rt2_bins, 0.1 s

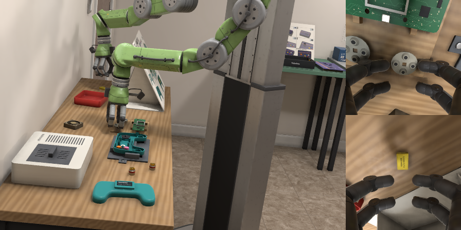R 135 -613 864, -7 20 -98, -94 -34 0, 24, tips 18 -20 131, 18 20 130, -18 20 130, -18 -20 131. L 363 -152 813, 6 -3 -100, 43 90 0, 38, tips 18 27 131, 18 -27 130, -18 -27 130, -18 27 130. Base. Camera 1200 1224 1380, -59 -75 -30, -80 59 11

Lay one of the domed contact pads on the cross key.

0 128 128 128 128 128 128 207 128 128 128 128 128 128 128 128 128 128 128 128 128 128 128 128 128 128 199 128 128 128 128 128 128 128 128 128 128 128 128 128 128 128
